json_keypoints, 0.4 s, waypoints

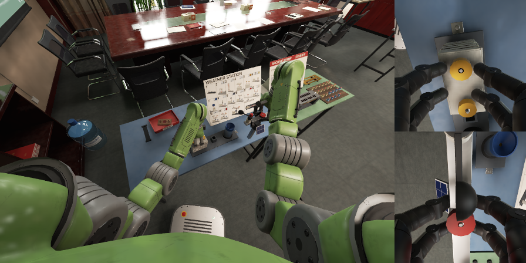R 596 -287 273, -1 0 -100, 86 51 -1, 16, tips 18 -15 145, 18 17 145, -18 17 145, -18 -16 145. L 510 52 116, 0 0 -100, 93 36 0, 31, tips 19 23 147, 18 -24 146, -18 -23 146, -18 23 146. Base. Camera 106 6 808, 56 6 -83, 10 -99 0
{"right": {"points": [596.4, -287.0, 393.3, 579.9, -296.4, 273.4, 611.3, -278.0, 273.2], "thumb": [18.2, -15.4, 145.3], "index": [18.4, 17.0, 145.1], "middle": [-18.4, 16.8, 145.2], "ring": [-18.4, -15.6, 145.1]}, "left": {"points": [509.5, 51.4, 236.2, 533.4, 60.8, 116.3, 485.8, 42.6, 116.2], "thumb": [18.8, 23.2, 146.5], "index": [18.4, -23.8, 146.3], "middle": [-18.4, -23.2, 146.2], "ring": [-18.4, 22.8, 146.2]}, "base": [0.0, 0.0, 0.000]}

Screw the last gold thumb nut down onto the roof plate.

{"right": {"points": [596.2, -286.8, 394.6, 586.0, -292.6, 274.7, 604.7, -281.5, 274.5], "thumb": [18.1, 21.8, 120.3], "index": [17.4, -36.0, 98.2], "middle": [-19.4, -35.2, 103.2], "ring": [-19.4, 35.3, 100.1]}, "left": {"points": [520.7, 64.8, 235.8, 526.4, 90.2, 116.0, 515.5, 40.6, 115.7], "thumb": [18.8, 22.7, 146.5], "index": [18.4, -23.9, 146.3], "middle": [-18.4, -23.2, 146.1], "ring": [-18.4, 23.0, 146.1]}, "base": [-0.1, 0.0, 0.000]}
